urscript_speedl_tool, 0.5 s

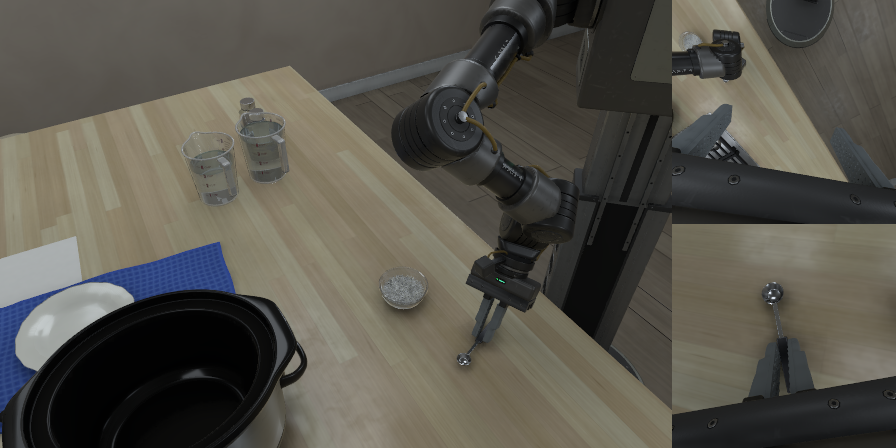R 224 780 608, -33 86 -40, -77 0 64, 11. L 453 254 589, 0 100 0, 95 0 -31, 110. Camera 797, -3 65 76, 100 5 0

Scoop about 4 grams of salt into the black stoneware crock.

speedl(in_tool([0.032, 0.063, -0.122, -0.13, -0.24, 0.23]), a=5) # right
rq_move(254) # right
speedl(in_tool([0.000, 0.000, 0.000, 0.00, 0.00, 0.00]), a=5) # left
rq_move(0) # left
